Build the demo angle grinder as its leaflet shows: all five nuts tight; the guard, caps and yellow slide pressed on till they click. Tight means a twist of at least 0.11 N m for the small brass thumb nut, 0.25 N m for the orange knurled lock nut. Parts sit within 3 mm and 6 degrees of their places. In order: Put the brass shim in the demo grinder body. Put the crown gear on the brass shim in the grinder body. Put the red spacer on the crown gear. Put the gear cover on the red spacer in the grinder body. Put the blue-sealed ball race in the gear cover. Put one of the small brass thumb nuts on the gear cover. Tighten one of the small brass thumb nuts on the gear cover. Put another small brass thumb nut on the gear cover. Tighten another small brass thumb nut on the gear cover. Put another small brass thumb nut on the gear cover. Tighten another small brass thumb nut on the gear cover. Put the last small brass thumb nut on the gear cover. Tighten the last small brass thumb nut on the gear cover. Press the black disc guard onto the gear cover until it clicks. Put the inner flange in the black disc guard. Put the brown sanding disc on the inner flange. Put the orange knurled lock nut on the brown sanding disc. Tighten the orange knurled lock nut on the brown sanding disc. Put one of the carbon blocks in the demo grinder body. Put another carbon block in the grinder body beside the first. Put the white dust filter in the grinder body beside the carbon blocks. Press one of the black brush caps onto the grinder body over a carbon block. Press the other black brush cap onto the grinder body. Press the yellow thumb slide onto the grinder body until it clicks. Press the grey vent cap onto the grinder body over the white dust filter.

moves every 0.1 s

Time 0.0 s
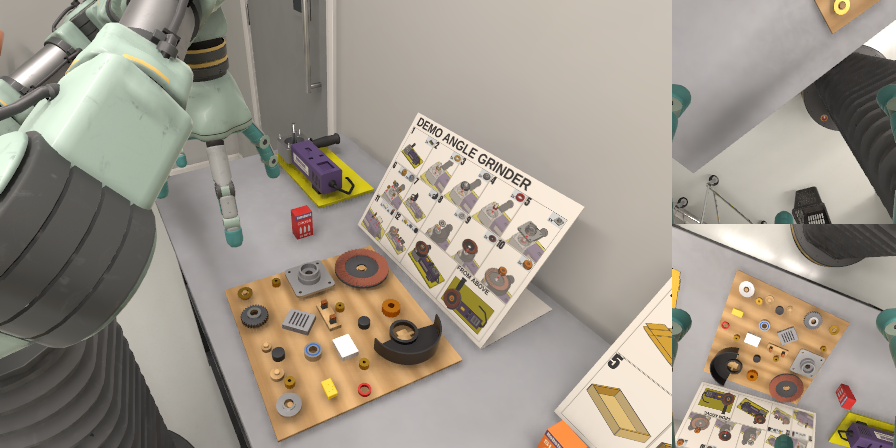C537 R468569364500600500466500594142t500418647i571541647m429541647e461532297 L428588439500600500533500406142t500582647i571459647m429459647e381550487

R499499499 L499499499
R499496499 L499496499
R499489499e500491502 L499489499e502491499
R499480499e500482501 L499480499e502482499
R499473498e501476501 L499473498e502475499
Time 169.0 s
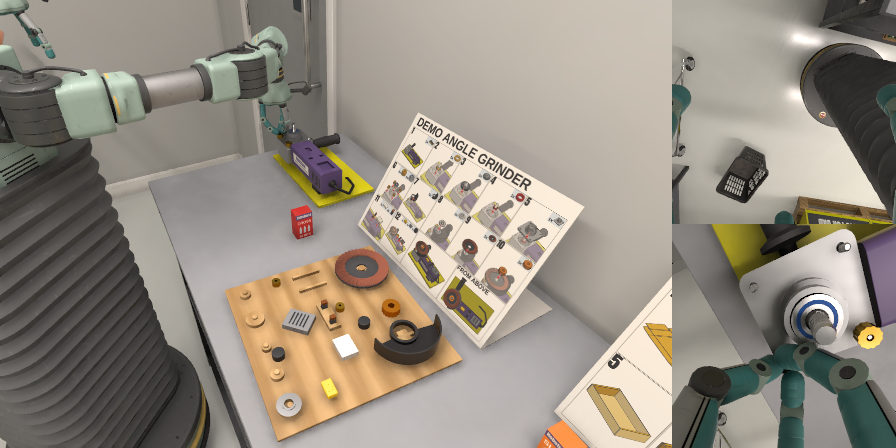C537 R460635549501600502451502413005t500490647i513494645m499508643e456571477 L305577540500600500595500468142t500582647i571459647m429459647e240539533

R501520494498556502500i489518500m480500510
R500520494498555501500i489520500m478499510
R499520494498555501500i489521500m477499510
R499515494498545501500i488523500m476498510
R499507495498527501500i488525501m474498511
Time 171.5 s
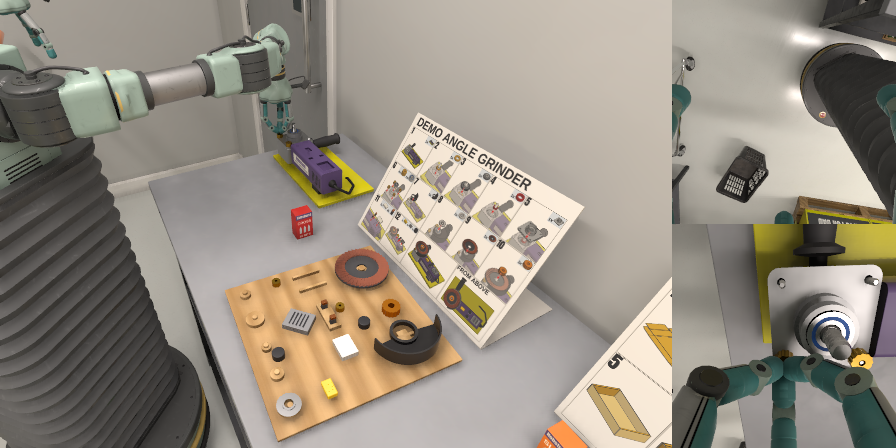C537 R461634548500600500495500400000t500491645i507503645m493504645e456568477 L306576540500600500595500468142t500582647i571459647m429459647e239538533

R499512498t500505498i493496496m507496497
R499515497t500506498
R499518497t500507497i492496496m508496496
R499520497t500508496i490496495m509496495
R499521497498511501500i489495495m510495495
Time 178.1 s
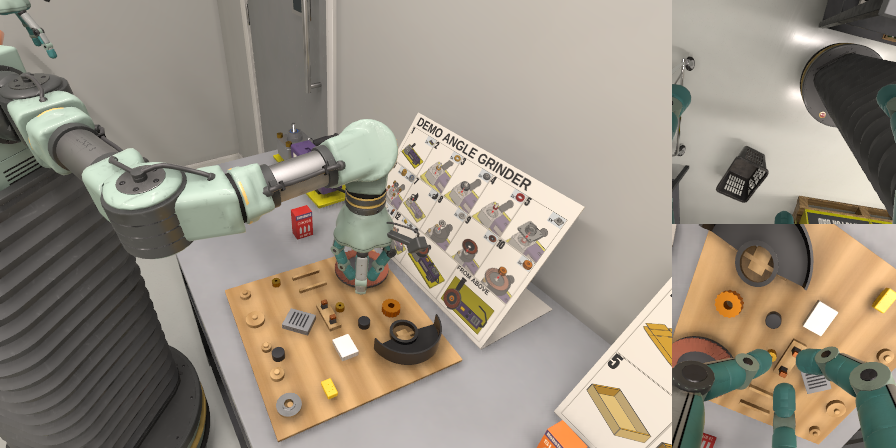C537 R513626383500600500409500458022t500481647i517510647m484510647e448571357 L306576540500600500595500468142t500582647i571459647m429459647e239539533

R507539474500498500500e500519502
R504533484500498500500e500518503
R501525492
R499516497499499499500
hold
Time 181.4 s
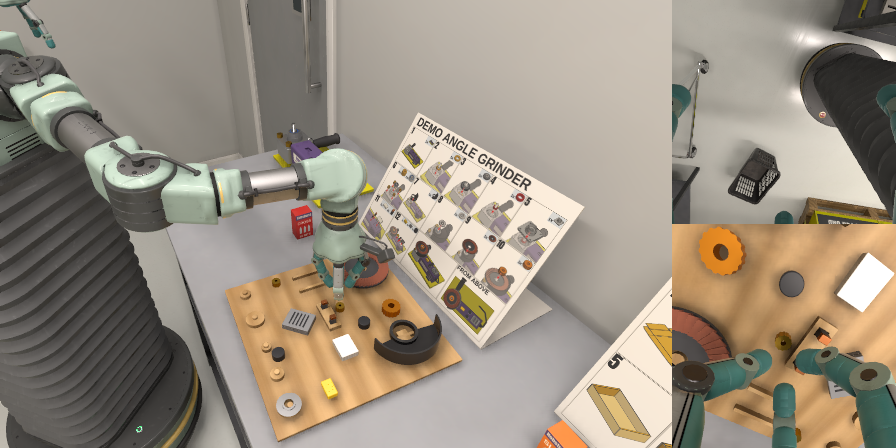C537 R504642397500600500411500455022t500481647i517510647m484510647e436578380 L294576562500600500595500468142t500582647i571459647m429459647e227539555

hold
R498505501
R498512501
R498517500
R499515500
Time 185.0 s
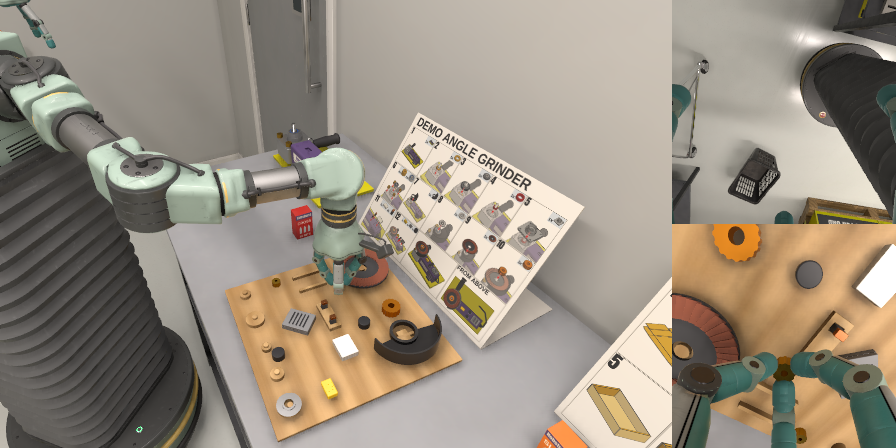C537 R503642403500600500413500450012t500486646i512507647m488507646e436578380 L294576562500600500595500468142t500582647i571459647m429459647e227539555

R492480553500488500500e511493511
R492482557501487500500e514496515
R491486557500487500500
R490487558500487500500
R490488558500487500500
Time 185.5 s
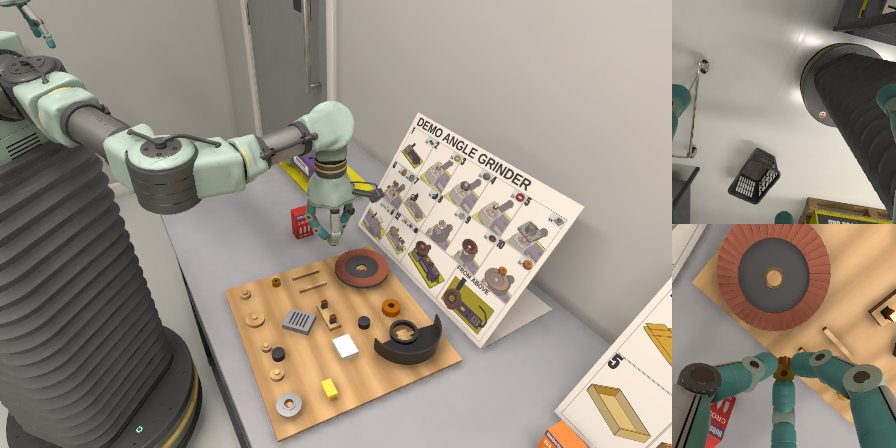C537 R499635429501600499426500433012t500486646i512507647m488507646e443575387 L294576562500600500595500468142t500582647i571459647m429459647e227539555

R490489558501487500500e520496527
R490489558501487500500e522497532
R490490558501487500500e522494534
R491491559500487500500e522492538
R490492558500488500500
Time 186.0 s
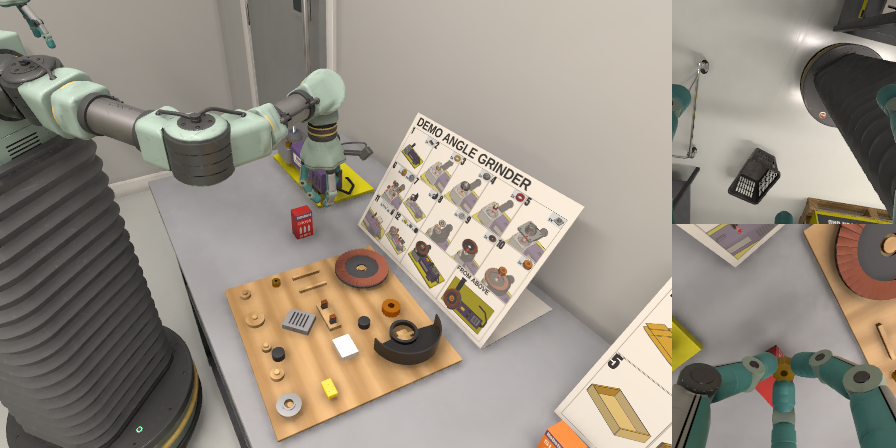C537 R495631457500600500441500419012t500486646i512507647m488507646e452572401 L294577562500600500595500468142t500582647i571459647m429459647e227539555

R490492559501488500500t500509496i490492494m510494495
R490493558501487500500
R491493558500487500500
R491493558500487500500
R490494559501487500500
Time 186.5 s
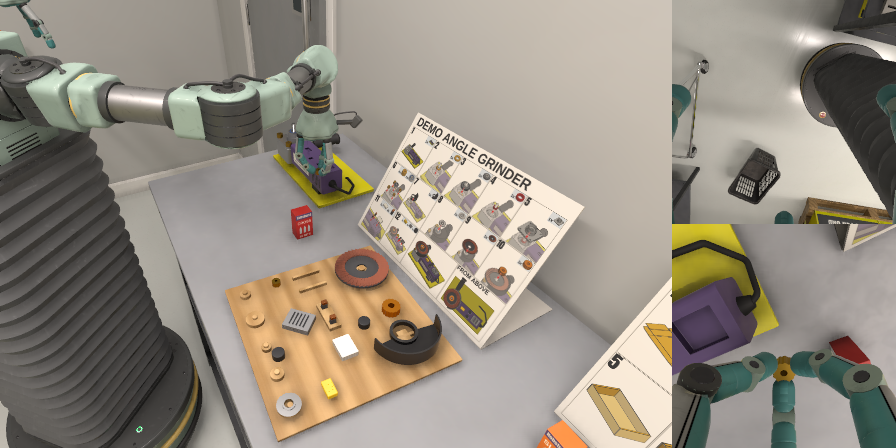C537 R492629482500600499457500409012t500485647i513507647m488507646e460567422 L294576562500600500595500468142t500582647i571459647m429459647e227539555

R490494559501487500500
R490495559501487500500
R490495559500487500500e503490559
R490496558500487500500e500490560
R490496559500488499500
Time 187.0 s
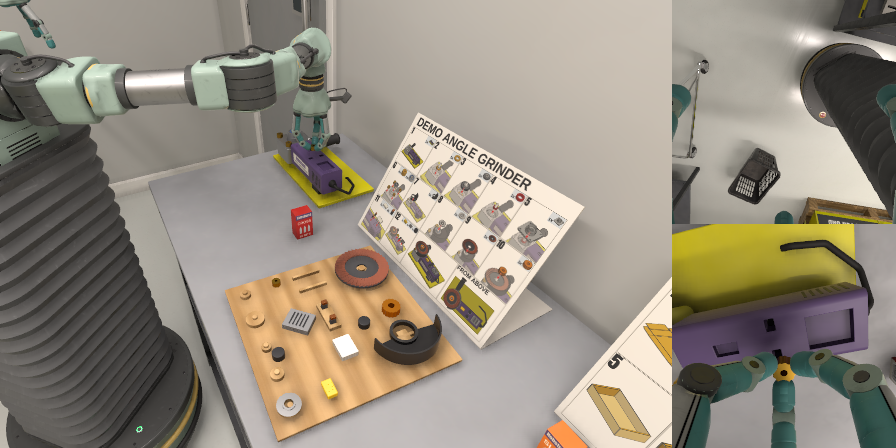C537 R487627513500600500480499402012t500485647i513507647m488507646e463563447 L294577562500600500595500468142t500582647i571459647m429459647e227539555

R490498557501488499500
R490500556501488499500
R491502549501489500500
R493505540500491500500
R496509524500494500500
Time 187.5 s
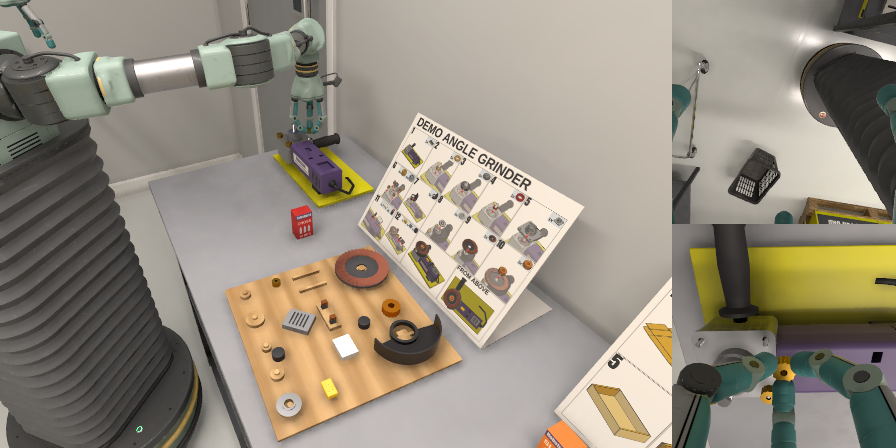C537 R483628538500600500498500400012t500485647i513507647m488507646e458562472 L294577562500600500595500468142t500582647i571459647m429459647e227539555

R497512510
R498509501
R499503499501500499500
R499499499
hold
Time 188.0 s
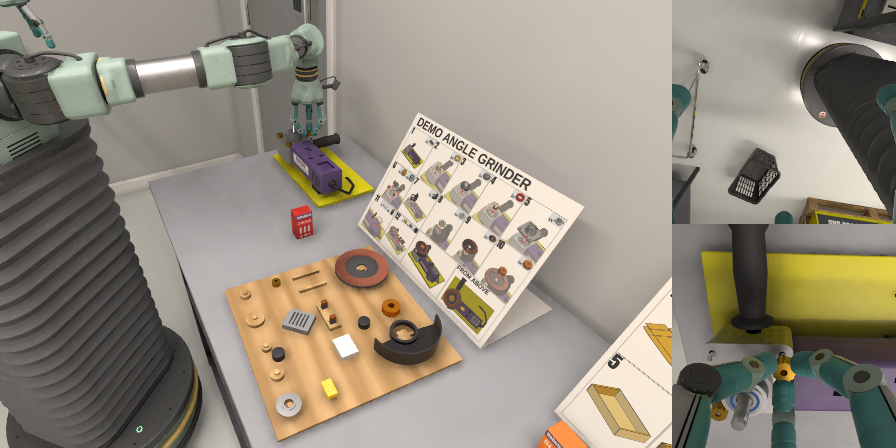C537 R483632541500600500501500400012t500485647i513507647m488507646e457564475 L294576562500600500595500468142t500582647i571459647m429459647e227539555

hold
R498500499
R498503499
R498504499
R498503499
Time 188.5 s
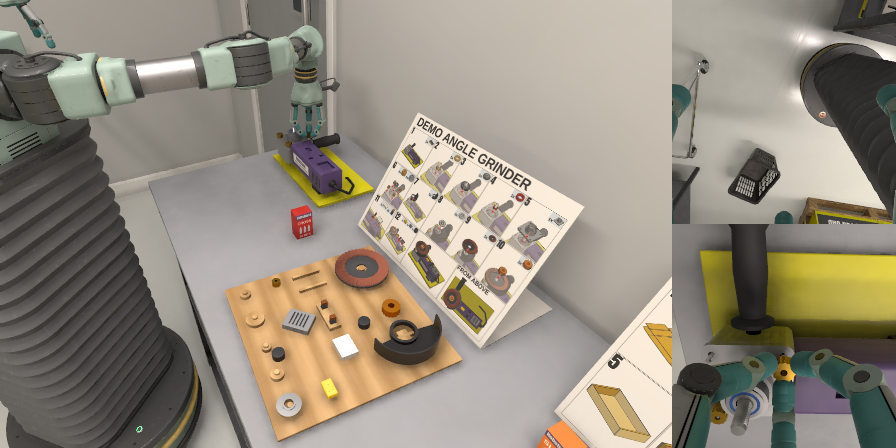C537 R483633541500600500500500400012t500485647i513507647m488507646e457565475 L294576562500600500595500468142t500582647i571459647m429459647e227539555

R499503500
R499503499
hold
hold
Rt501510495m509493495
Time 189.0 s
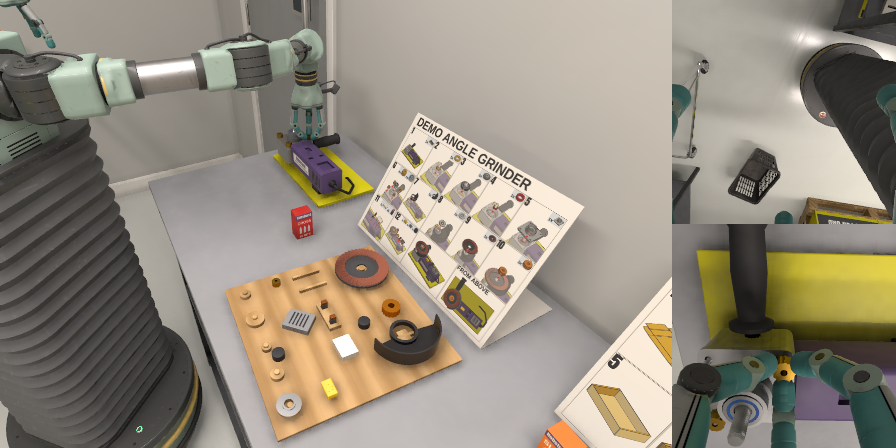C537 R483635541500600500500500400012t500485647i513507647m488507646e457566476 L294576562500600500595500468142t500582647i571459647m429459647e227539555

hold
hold
hold
R498500499t501512494i487490493m512493493
R498501499t501519489i479485485m521488486
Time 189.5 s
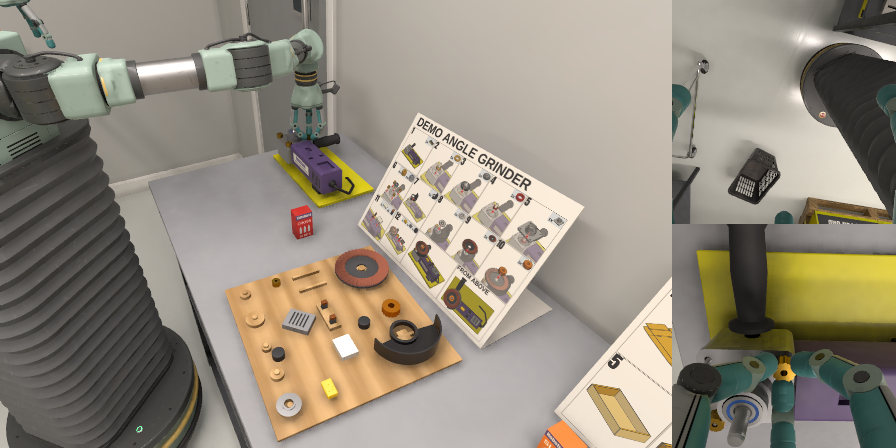C537 R483635541500600500500500400012t500486646i513507647m488506646e457566476 L294576562500600500595500468142t500582647i571459647m429459647e227539555

R498502499t501523486i473482480m526485481
R499501499t500518490i479486486m520488487
Rt500506497i493495496m506496496
Rt500499500i501500500m499501500
Rt500497500i502501500m498501500
Rt500496500i503501500m497501500
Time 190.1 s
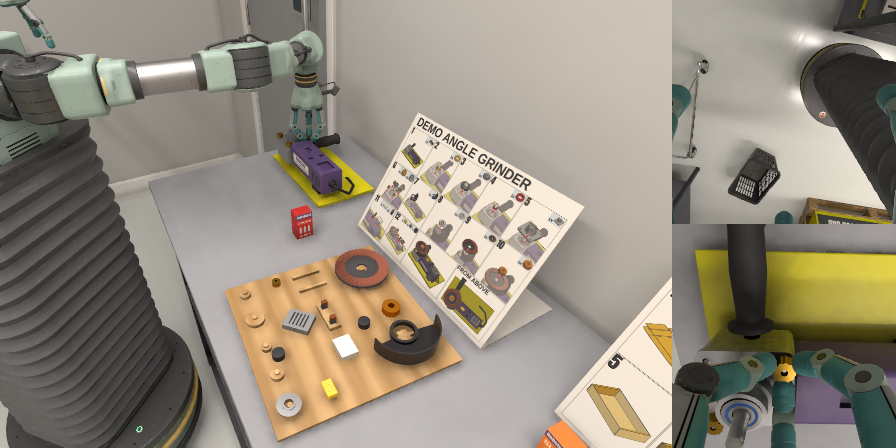C537 R483636541500600500500500400015t500484646i514508647m487507646e457566476 L294576562500600500595500468142t500582647i571459647m429459647e227539555

Rt500496500i504502500m496502500
hold
hold
R498497499m499501500
R499491499m499501500
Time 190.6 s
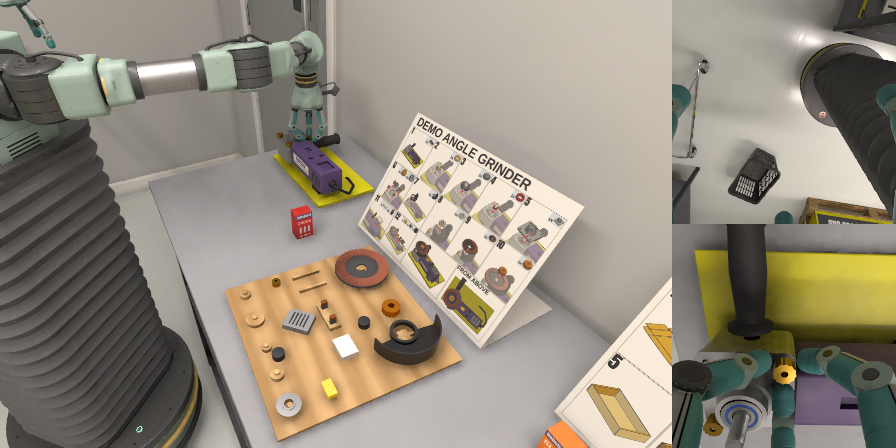C537 R483636541500600500500500400024t500480646i518510647m483509646e457566476 L294576562500600500595500468142t500582647i571459647m429459647e227539555

R499486499t500503500i495498499m504499500
R499487499t500504500i495497499m504498500
Rt500504500i495497500m504498500
Rt500504500i496498500m504498500
Rt500504500i496498500m504498500
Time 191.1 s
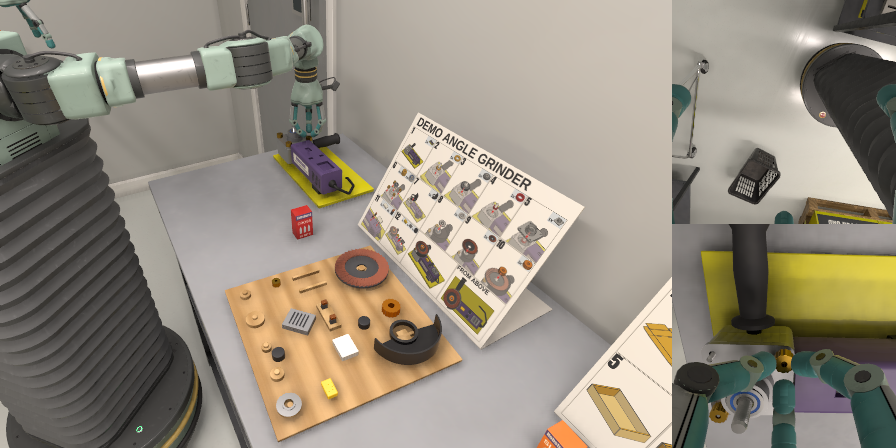C537 R483633541500600500500500400014t500485646i512507647m487507647e457564475 L294576562500600500595500468142t500582647i571459647m429459647e227539555

Rt500504500i496497500m504498500
Rt500504500i497498500m504498500
Rt500505498i493496496m507496496
Rt500502500i499500500m502499500
Rt500503498i494497497m505497497
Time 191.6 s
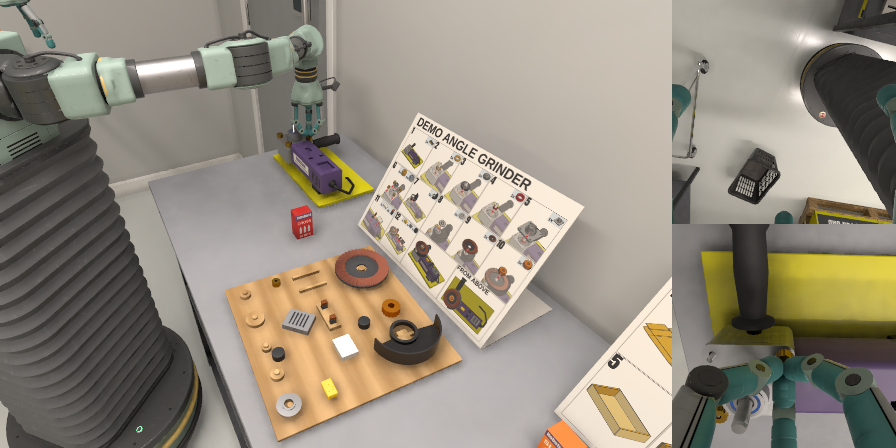C537 R483633541500600500500500400001t500491646i507504646m493504646e457564476 L294576562500600500595500468142t500582647i571459647m429459647e227539555

R499499499t500508496i489494494m510494494
R499505499t500501500i498499499m502499499
R499510499500503500500t500504499i495497497m506497497
R498509499500521500500t500507496i491495494m510495494
R499507499500542500500t500499501i502501502m498501502
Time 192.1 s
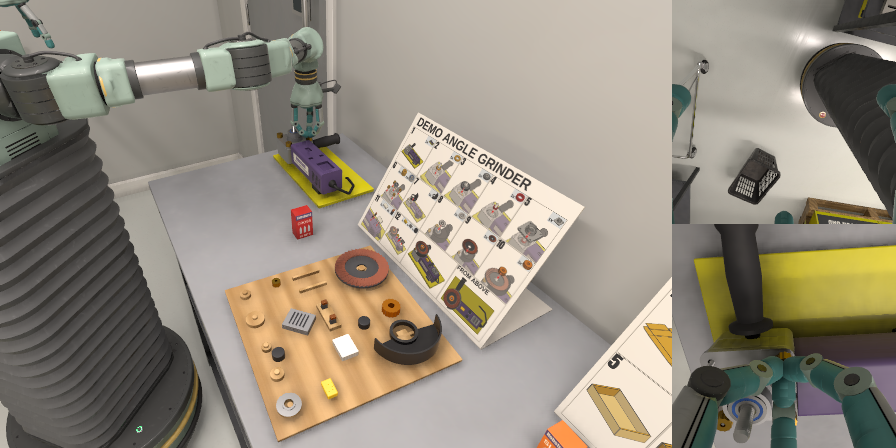C537 R483634541501600500485501401000t500492645i506503645m494503645e457565476 L293576562500600500595500468142t500582647i571459647m429459647e227539555

R499507499500556501500i502502502
R499507499500560501500t500501500i500501500m500500501
R499507499499560500500t500505498i495498498m504497498
R499507499499560500500
R499507500499561500500t500504498m502497498
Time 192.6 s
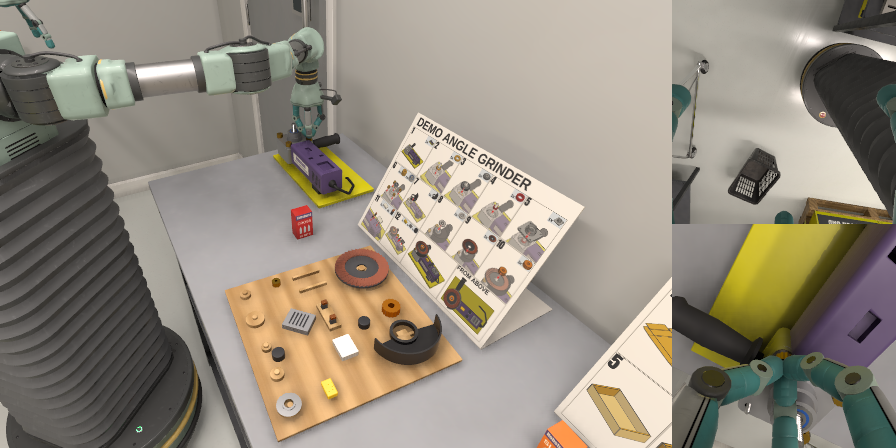C537 R483634541500600501415500447000t500492646i507503645m495504645e457567476 L294576562500600500595500468142t500582647i571459647m429459647e227539555

R499507500499561500500i496499499m502498499
R499507500500561500500t500503499m501498499
R499507500500561500500
R499507500500561500500m502498499
R499507500500560500500
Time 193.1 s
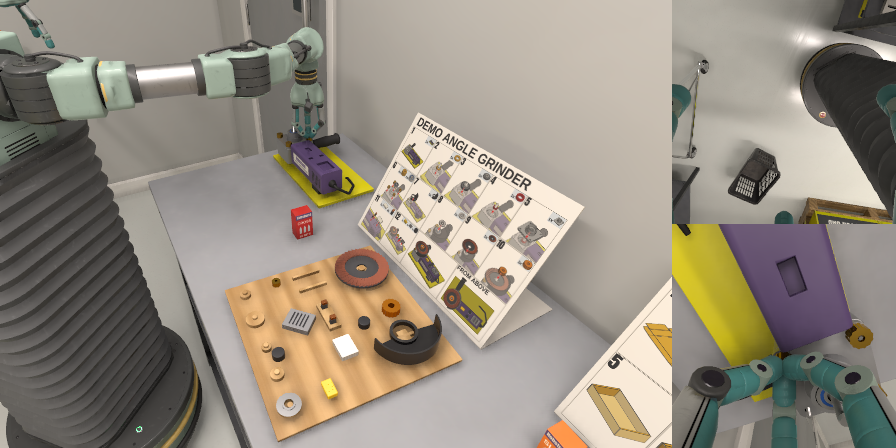C537 R483634541500600500413500549000t500491646i508502645m495503645e457569476 L293576562500600500595500468142t500582647i571459647m429459647e227539555

R499507500500560500500
R499507500500560500500
R499507499500561501500i496500499m502499499
R499506499500557501500
R499500500500539501500t500503499
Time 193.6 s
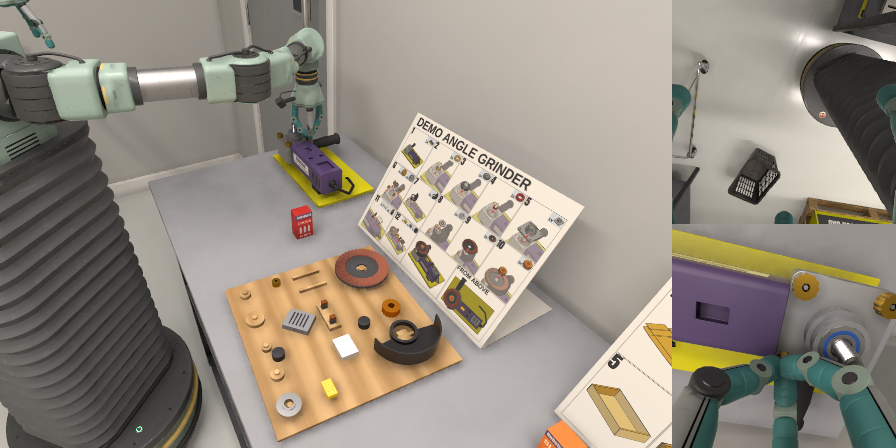C537 R483634541499600501488499599000t500491647i507500645m495504645e457572475 L294576562500600500595500468142t500582647i571459647m429459647e227539555

R498494501499515500500t500503499i497503500m500498500
R498493501499484499500t500502499i498503500m500499500
R498494499500459499500i498501500m500499500
R498496498500444499500t500499500i501502501m498501501
R498497497500439500500
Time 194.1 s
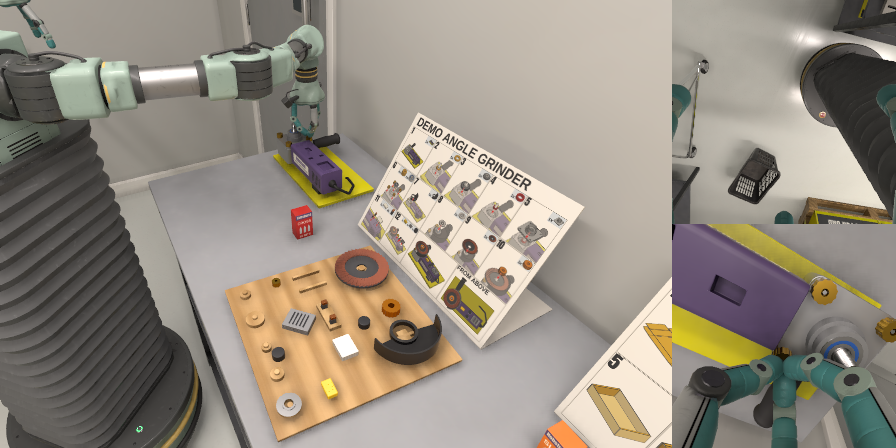C537 R483633542500600500446500584002t500491647i508504646m493505646e457570475 L294576562500600500595500468142t500582647i571459647m429459647e227539555

R499498498500439500500
R499498499500439500500
R499498500500439500500
R499498499500438500500
R499498499500438500500
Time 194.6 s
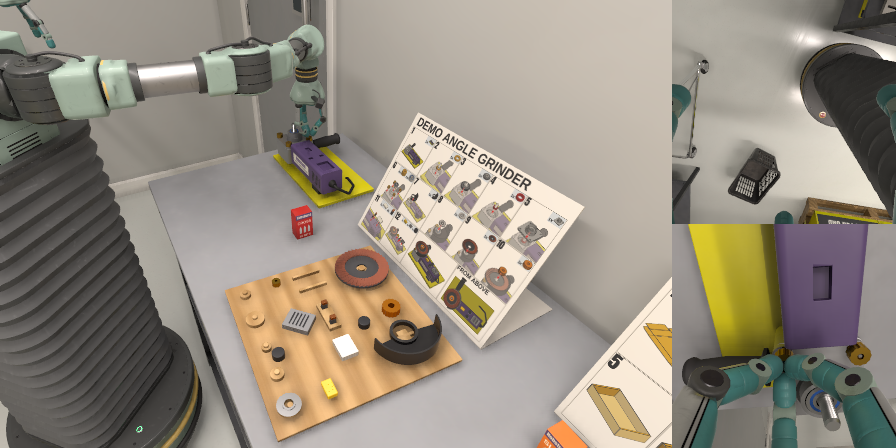C537 R483633541500600500400500500003t500490647i508505647m492505646e457568476 L294576562500600500595500468142t500582647i571459647m429459647e227539555

R499498499500439500500
R498499499500439500500
R498498499500439500500
R498498499501439500500
R498498499500439500500
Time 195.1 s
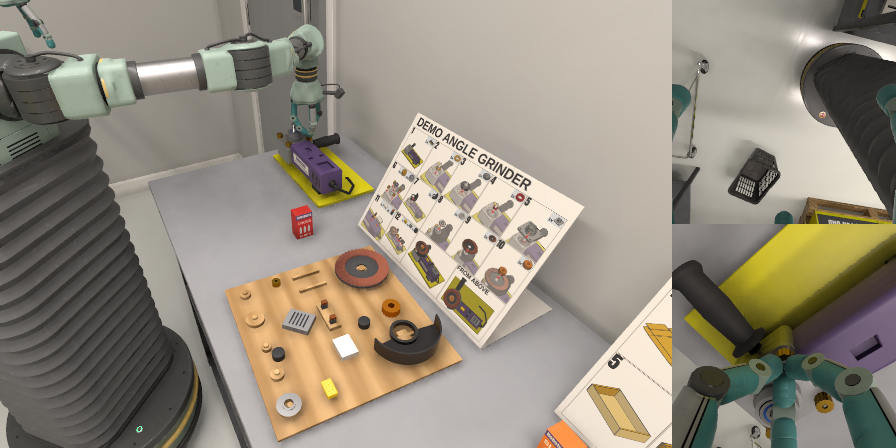C537 R483633541500600500445500416003t500490647i508505647m492505646e457566476 L294576562500600500595500468142t500582647i571459647m429459647e227539555

R499499499500439500500
R499498499500438500500
R499498499500438500500
R499498499500439500500
R498498499500439500500
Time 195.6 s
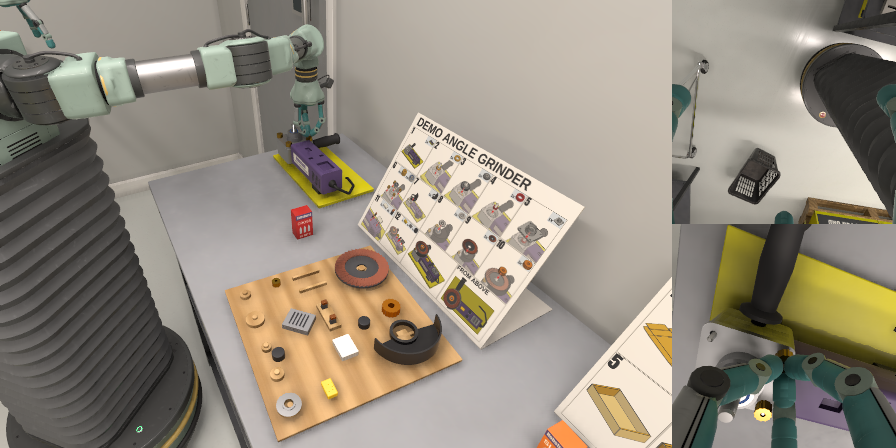C537 R483633541500600500541500409003t500490647i508505647m492505646e457564476 L294576562500600500595500468142t500582647i571459647m429459647e227539555

R499498499500439500500
R499498499500439500500
R499499499500439500500
R499499499500439500500
R498498499500438500500
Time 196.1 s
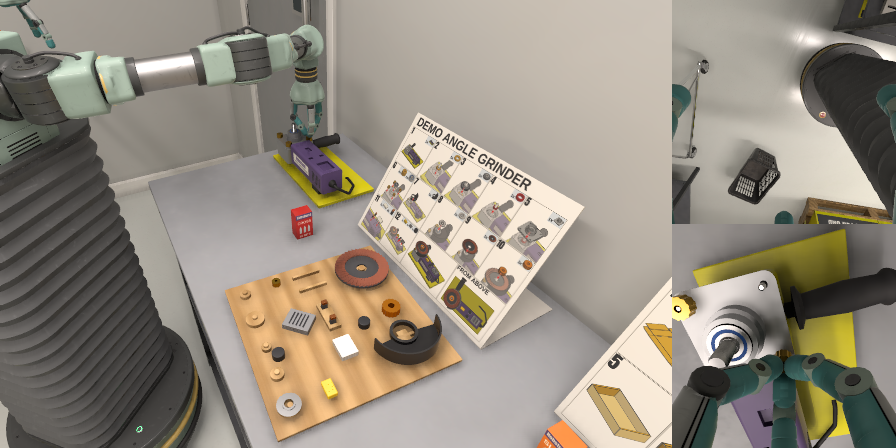C537 R483633541500600500599500484003t500490647i508505647m492505646e457563476 L294576562500600500595500468142t500582647i571459647m429459647e227539555

R498498499500438500500
R499498499500442500500
R499499498500461500500
hold
hold
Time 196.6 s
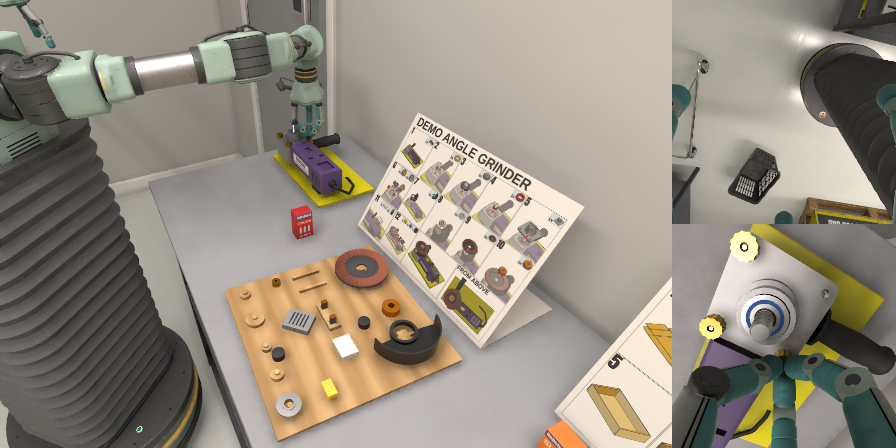C537 R483633541500600500588500547003t500490647i508505647m492505646e457562476 L294576562500600500595500468142t500582647i571459647m429459647e227539555

R499498499
R499498499500500500500
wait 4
R498498499
R498498498
hold
hold
hold
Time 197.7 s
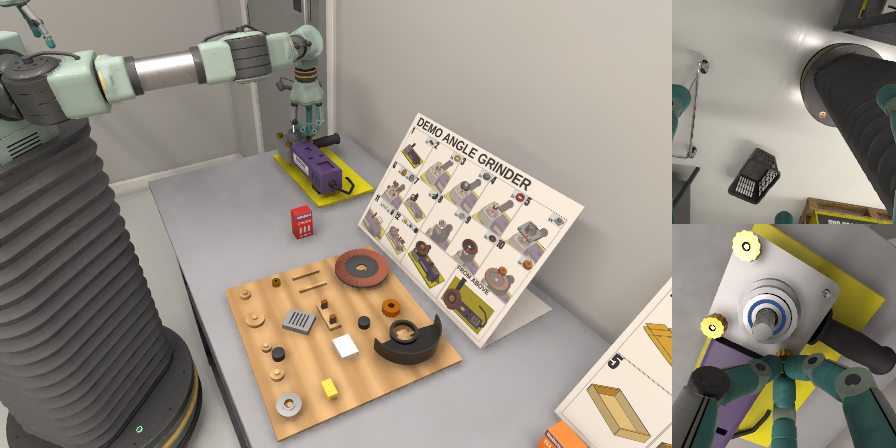C537 R483633541500600500588500547003t500490647i508505647m492505646e457562476 L294576562500600500595500468142t500582647i571459647m429459647e227539555

R499505499
R499511499500504500500
R498511499500522500500
R498508499500543500500
R498508499499556501500
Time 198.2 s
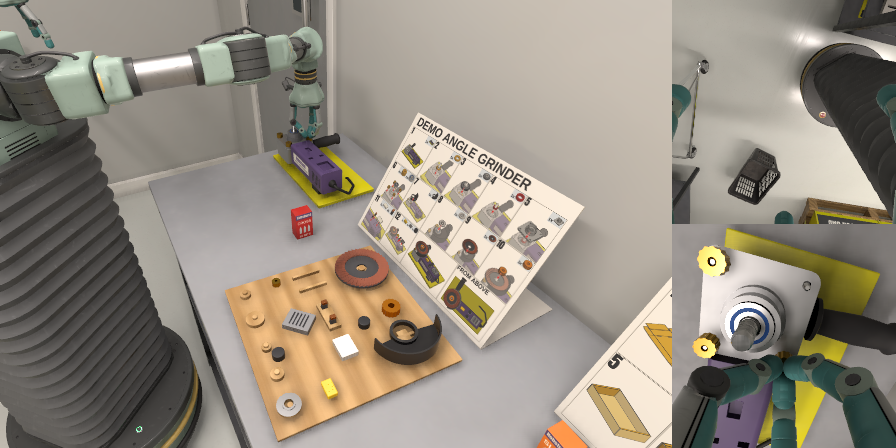C537 R483634541501600501599499514003t500490647i507504646m492505646e457563476 L293576562500600500595500468142t500582647i571459647m429459647e227539555

R499508499499561501500m500500501
R499508499500562501500
R498508498500562500500i502501502
R498508498500562500500m500500502
R498508499500562501500i502502502m500500502
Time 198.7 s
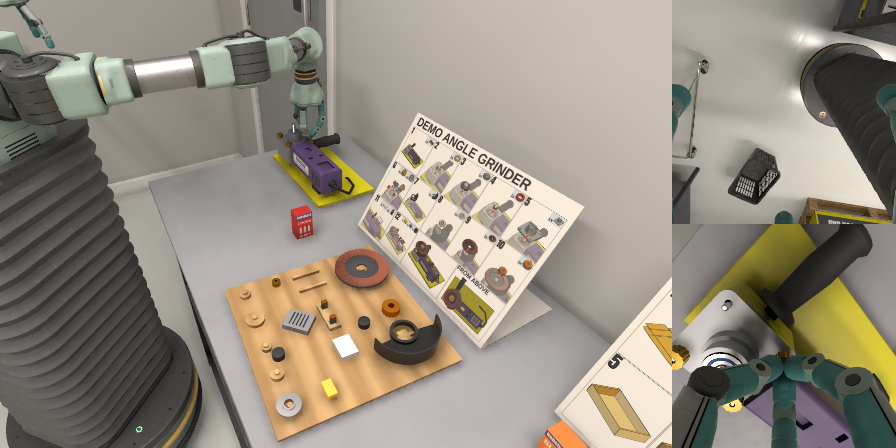C537 R483634541501600500566500425002t500490647i508504646m492505646e457564476 L293576562500600500595500468142t500582647i571459647m429459647e227539555

R499508499500562501500
R499508499500562501500
R499509499500562500500e499504503 Le501499500
R500509499500561500500
R500509499500561500500m498499502
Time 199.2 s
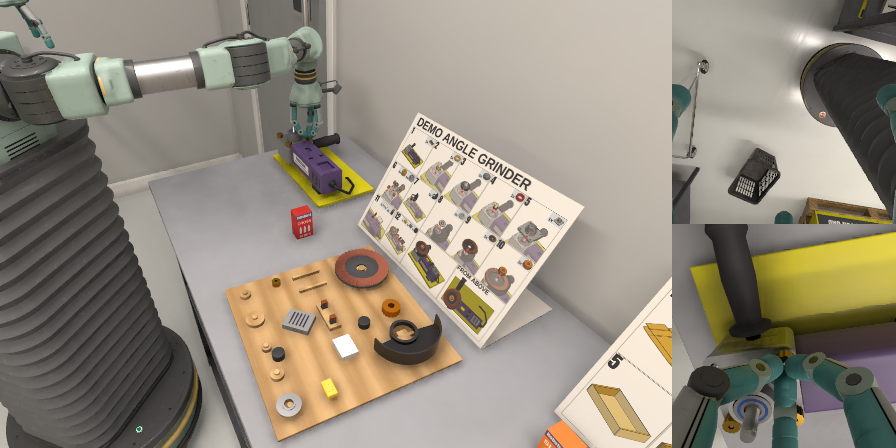C537 R482634541501600501473501404003t500490647i509505646m493505646e457565476 L293577562500600500595500468142t500582647i571459647m429459647e227538555

R500509498500562501500
R500509498500562501500m497499502
R500509498499562500500
R499508499499562500500m494500502
R499508499499562500500
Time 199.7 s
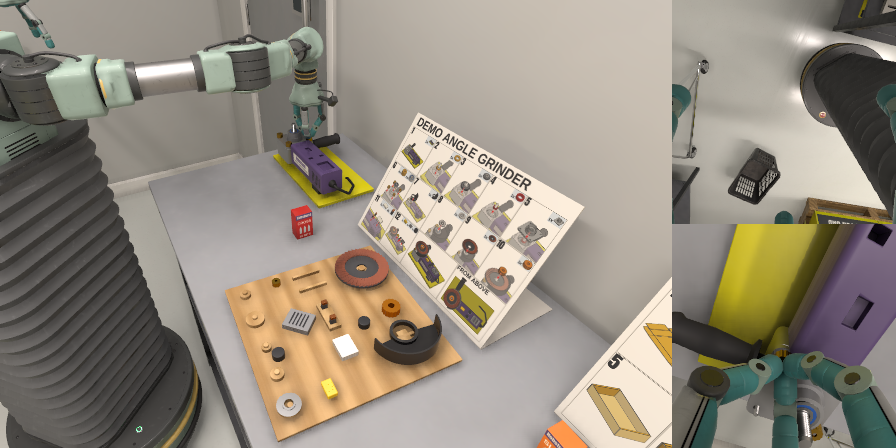C537 R482634541500600500405500470001t500490647i509503646m495504646e457567476 L293576562500600500595500468142t500582647i571459647m429459647e227538555

R500508499500562500500i500504502m493500502
R500508499499562500500
R500508499499562500500i501505503m492501503
R500508499499562500500i501506503
R500508499500562500500
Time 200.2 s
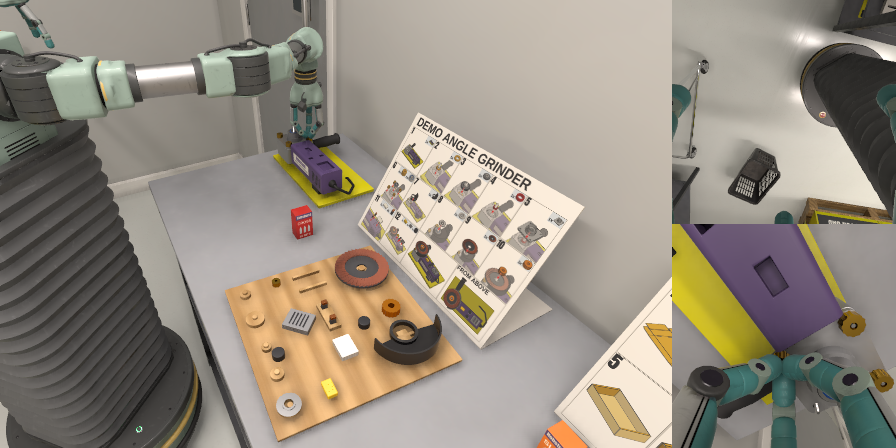C537 R482634541500600500423500564001t500490647i507502646m493504646e457569476 L293576562500600500595500468142t500582647i571459647m429459647e227538555

R500508499500562500500i502507503m492502503
R501508499500562500500
R501506498499558500500i503508504
R500501499499540500500i504509504m493502504
R499496500499516499500i504510503
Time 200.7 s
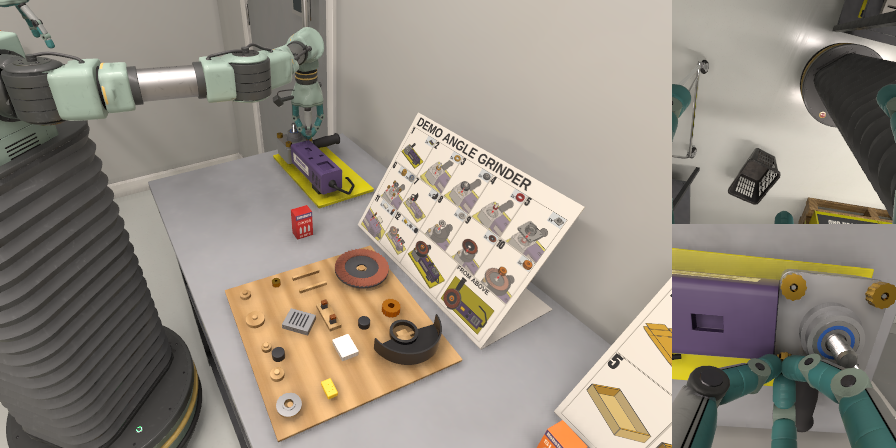C537 R483634541499600501495499600003t500490647i507504647m491505647e457571475 L294576562500600500595500468142t500582647i571459647m429459647e227538555

R499495500499483499500
R499496499499458500500m497501501
R498496498500444500500i500498499m504499498
R497497498500439500500i501496499m505499497
R497497498501438500500i502497499m505499498
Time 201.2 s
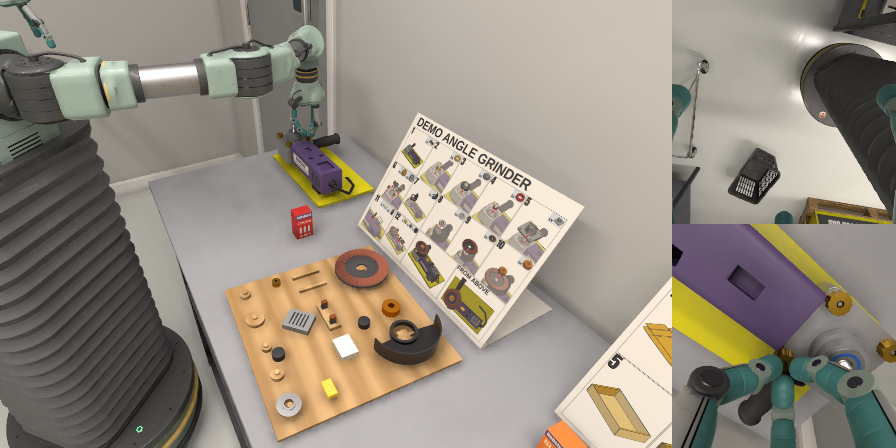C537 R483633541500600500430500571006t500490647i508509647m490505647e457569475 L294576562500600500595500468142t500582647i571459647m429459647e227538555

R498498499500438499500i501496499
R498499500500439500500
R499499500500439500500i500497500
R499498499500439500500
R499498499500439500500
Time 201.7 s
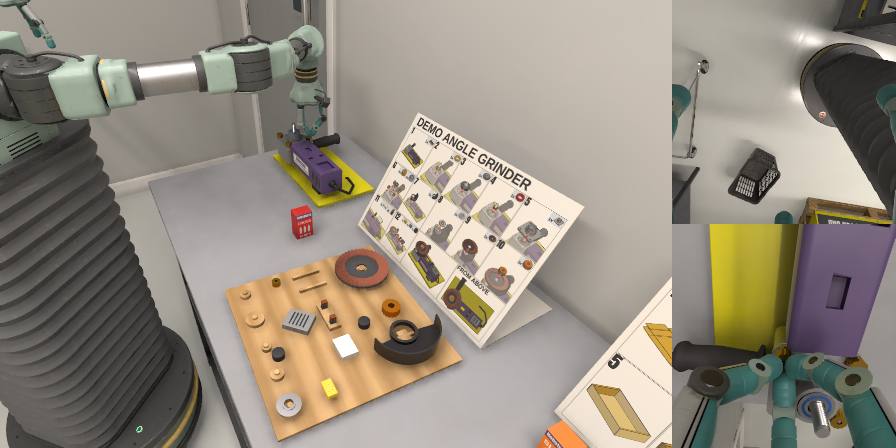C537 R483633541500600500402500480003t500490647i508505647m492505647e457567475 L294577562500600500595500468142t500582647i571459647m429459647e227538555

R499498498500439500500
R498498499500439500500
R498498499500438500500
R498498499500438500500
R499498499501439500500
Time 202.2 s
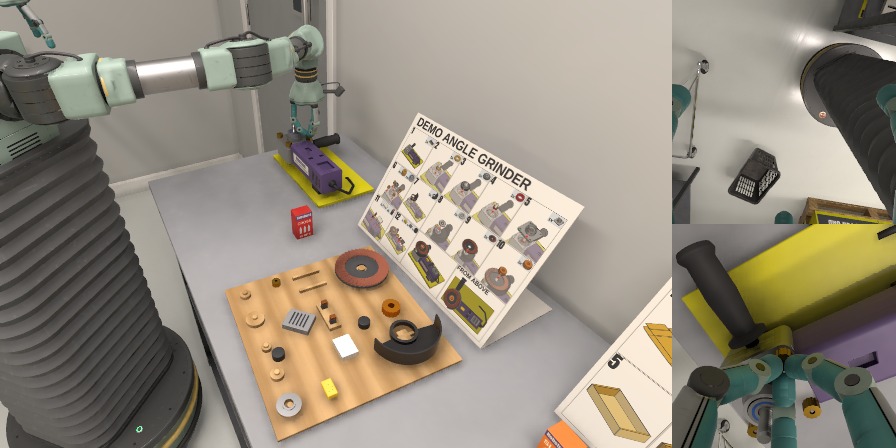C537 R483633541500600500463500407003t500490647i508505647m492504647e457565476 L294576562500600500595500468142t500582647i571459647m429459647e227538555

R499499499501439500500
R499499499500439500500
R499498499500439500500
R499498499500439500500
R498498499500439500500
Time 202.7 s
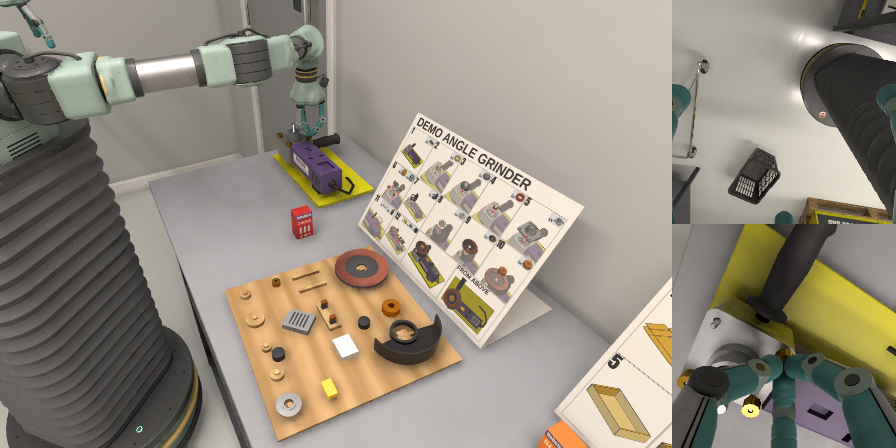C537 R483633541500600500558500418003t500490647i508505647m492504647e457563476 L294576562500600500595500468142t500582647i571459647m429459647e227538555

R498499499500438500500
R498498499500438500500
R499498499500439500500
R499498499500439500500
R499498499500439500500
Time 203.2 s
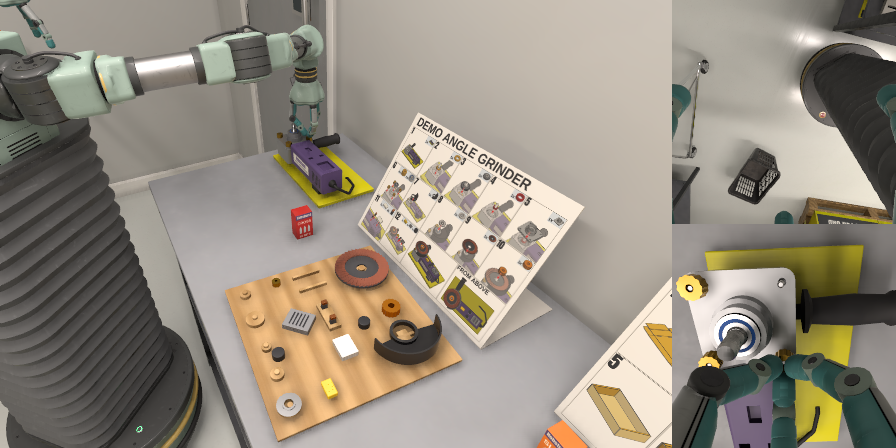C537 R483633541500600500600500504003t500490647i508505647m492504647e457562476 L294576562500600500595500468142t500582647i571459647m429459647e227538555

R499498499500442500500
R499498499500461500500
R499499499500482500500
hold
hold
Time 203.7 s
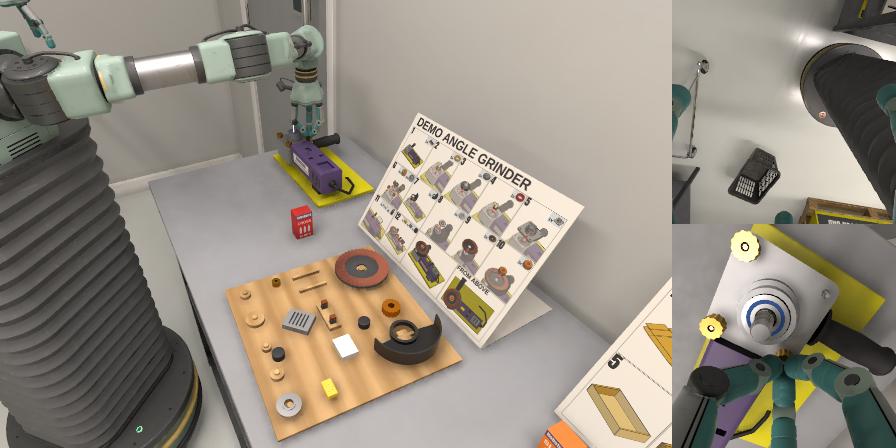C537 R483633541500600500588500547003t500490647i508505647m492504647e457562476 L294576562500600500595500468142t500582647i571459647m429459647e227538555

R498498499500500500500
R498499498
R498505498
R499511498500504500500
R499509499500522500500
R499509498500543500500
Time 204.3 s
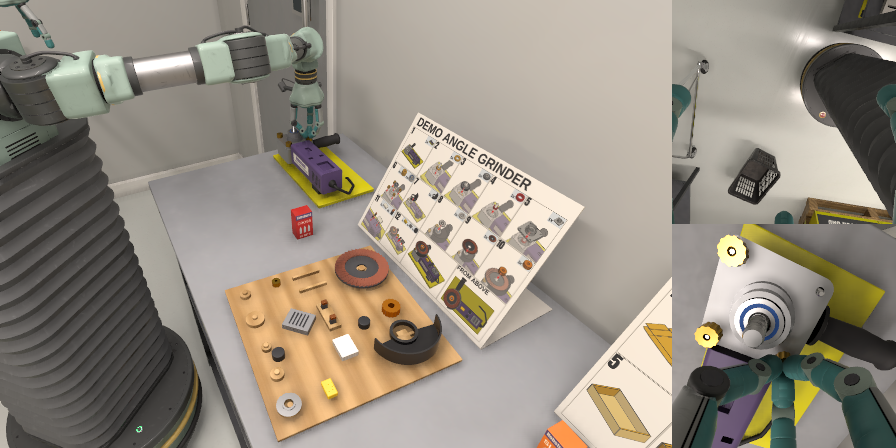C537 R483634541501600501595499532002t500490647i508504646m492504646e457562476 L293576562500600500595500468142t500582647i571459647m429459647e227538555

R499509498500557500500i501502501
R499508498499561501500m500501501
R499508498499562501500
R499508499500562501500
R498508498500562500500
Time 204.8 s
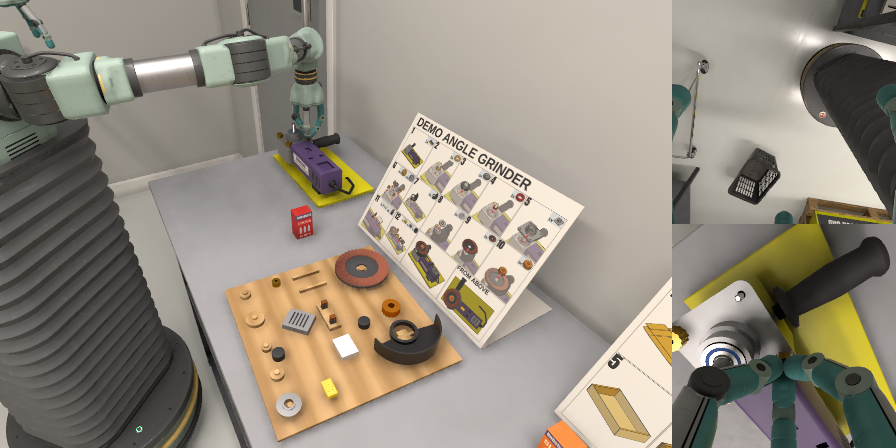C537 R483634541500600501580500440002t500490647i508504646m492504646e457564476 L294577562500600500595500468142t500582647i571459647m429459647e227538555

R499508498500562500500i501502501
R499508498500562501500m499501502
R499508498500562501500i500502502
R499508498499562501500m498501502
R499508498499562501500
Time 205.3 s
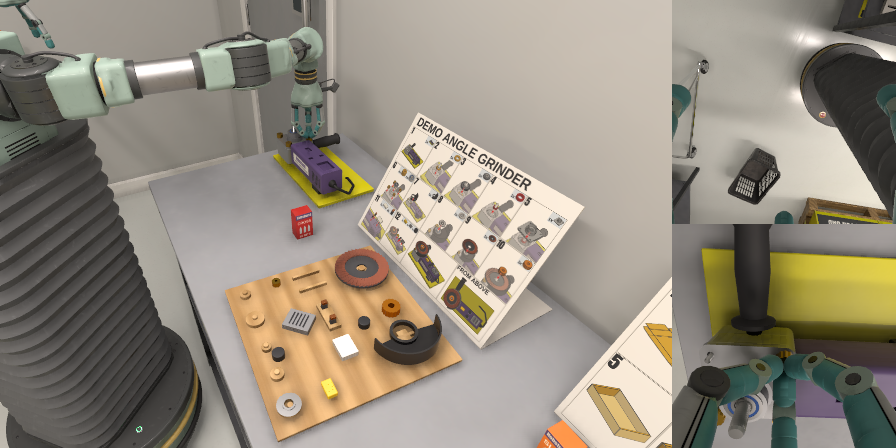C537 R483634541500600500493500400002t500490647i509504646m493504646e457565476 L293576562500600500595500468142t500582647i571459647m429459647e227538555

R499508499499562501500
R499508499500562500500i500503502m497502502e500505504
R498508498500562500500
R498508498500562500500
R498508500500562501500i501504502m495501502
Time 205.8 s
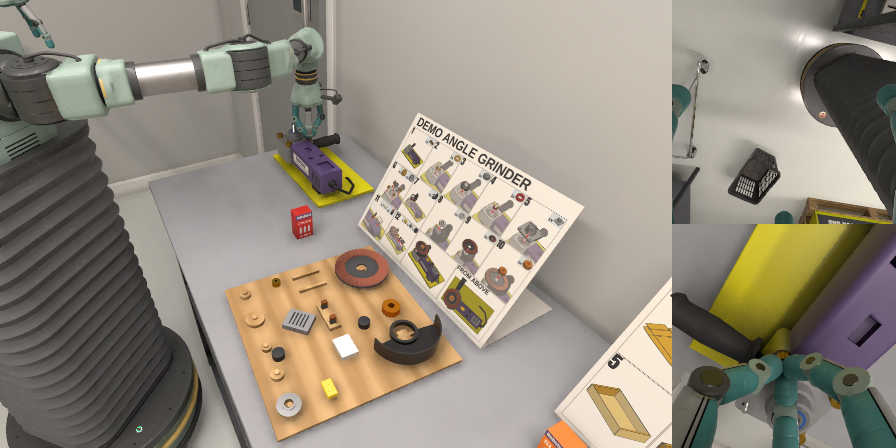C537 R483634541500600501412501452001t500490647i507503646m494505646e457566475 L294576562500600500595500468142t500582647i571459647m429459647e227538555

R498508500499562500500i501505502m495501502
R498508500499562500500m497500501
R499508500500562500500i502506502
R499508500500562500500
R499508500500562500500
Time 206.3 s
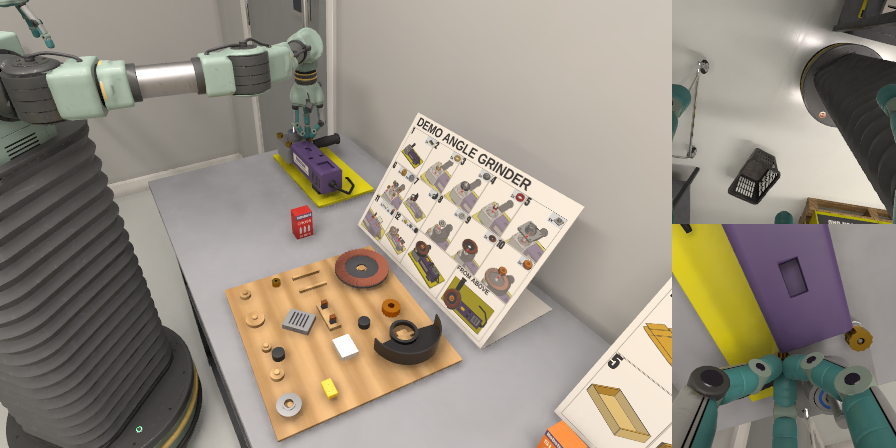C537 R483634541500600500412500547001t500490647i508503645m494504645e457568475 L293576562500600500595500468142t500582647i571459647m429459647e227538555

R499507500500562500500i502507503
R500507499500562500500
R500507499500562500500t500501500i502508504
R500506499499558500500
R499501500499540500500i502509504
